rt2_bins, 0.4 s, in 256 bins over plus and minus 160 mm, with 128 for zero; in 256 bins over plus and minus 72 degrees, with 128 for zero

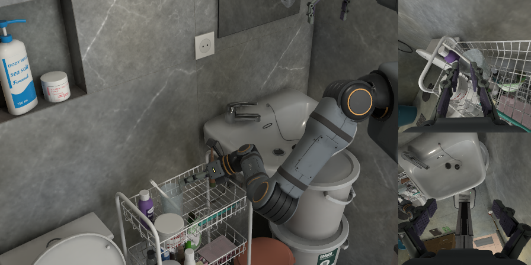R 607 13 1316, 0 0 -100, 0 -100 0, 106. L 394 563 911, 31 82 -48, 68 -55 -49, 23. Camera -830 784 1874, 83 -18 -53, -23 -97 -3

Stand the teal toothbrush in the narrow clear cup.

0 128 128 128 128 128 128 0 126 107 122 108 170 93 200
